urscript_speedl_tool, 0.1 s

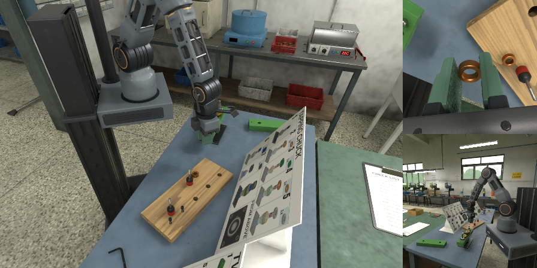R 20 523 623, 0 100 -1, 44 -1 -90, 23. Base. Camera 645, 1 63 78, 100 -1 0

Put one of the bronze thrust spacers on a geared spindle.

speedl(in_tool([0.102, -0.114, -0.100, 0.04, -0.07, -1.09]), a=5)
rq_move(253)
set_base([0.000, 0.000, 0.00])
